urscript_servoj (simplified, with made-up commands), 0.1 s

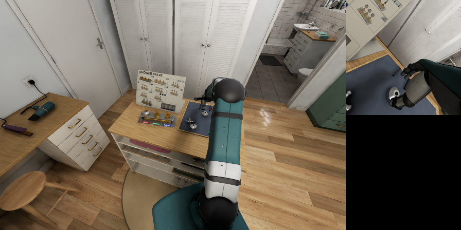R joints 26 45 87 12 -1, 651 -279 115, 0 0 -100, 90 -43 0, 65, tips 16 7 124, 24 86 125, 6 86 125. Torso joints 659. Base. Head -16 46. Camera -8 150 775, 68 -19 -71, -28 -96 0
servoj([0.4531, 0.7776, 1.5143, 0.2167, -0.0110])
rq_move(83)
set_thumb([0.016, 0.007, 0.124])
set_index([0.024, 0.086, 0.125])
set_middle([0.006, 0.086, 0.125])
set_torso([0.659])
set_base([0.000, 0.000, 0.0000])
set_head([-0.2826, 0.8006])

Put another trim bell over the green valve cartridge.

servoj([0.5049, 0.8189, 1.4447, 0.2418, -0.0157])
set_thumb([0.016, 0.006, 0.124])
